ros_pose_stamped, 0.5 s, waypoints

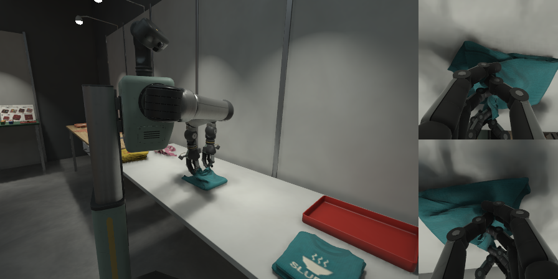R 357 219 76, 13 8 -99, -28 96 4, 0, tips 0 -2 143, 23 -2 144, 0 16 148, -23 -2 145. L 469 258 77, -8 -3 -100, 28 -96 1, 0, tips 0 -1 143, 23 10 141, 0 -15 148, -23 8 141. Base. Camera -76 -869 533, 43 88 -22, 90 -44 1
right_pose: {position: {x: 0.3566, y: 0.2187, z: 0.0763}, orientation: {x: -0.139, y: 0.987, z: 0.032, w: 0.071}}
right_gripper: {position: 0.0000}
right_thumb: {thumb_x: 0.0000, thumb_y: -0.0015, thumb_z: 0.1435}
right_index: {index_x: 0.0230, index_y: -0.0015, index_z: 0.1438}
right_middle: {middle_x: 0.0000, middle_y: 0.0162, middle_z: 0.1480}
right_ring: {ring_x: -0.0230, ring_y: -0.0025, ring_z: 0.1446}
left_pose: {position: {x: 0.4695, y: 0.2582, z: 0.0768}, orientation: {x: 0.989, y: 0.141, z: -0.040, w: 0.009}}
left_gripper: {position: 0.0000}
left_thumb: {thumb_x: 0.0000, thumb_y: -0.0006, thumb_z: 0.1428}
left_index: {index_x: 0.0230, index_y: 0.0104, index_z: 0.1407}
left_middle: {middle_x: 0.0000, middle_y: -0.0145, middle_z: 0.1482}
left_ring: {ring_x: -0.0230, ring_y: 0.0080, ring_z: 0.1414}
base: {forward: 0.0000, left: 0.0000, turn_left: 0.000}

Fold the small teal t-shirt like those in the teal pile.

right_pose: {position: {x: 0.3509, y: 0.2329, z: 0.0471}, orientation: {x: -0.138, y: 0.987, z: 0.039, w: 0.070}}
right_thumb: {thumb_x: 0.0000, thumb_y: 0.0052, thumb_z: 0.1401}
right_index: {index_x: 0.0230, index_y: -0.0010, index_z: 0.1444}
right_middle: {middle_x: 0.0000, middle_y: 0.0055, middle_z: 0.1446}
right_ring: {ring_x: -0.0230, ring_y: -0.0026, ring_z: 0.1441}
left_pose: {position: {x: 0.4649, y: 0.2733, z: 0.0483}, orientation: {x: 0.989, y: 0.141, z: -0.037, w: 0.010}}
left_thumb: {thumb_x: 0.0000, thumb_y: -0.0174, thumb_z: 0.1317}
left_index: {index_x: 0.0230, index_y: 0.0111, index_z: 0.1400}
left_middle: {middle_x: 0.0000, middle_y: 0.0053, middle_z: 0.1406}
left_ring: {ring_x: -0.0230, ring_y: 0.0085, ring_z: 0.1412}
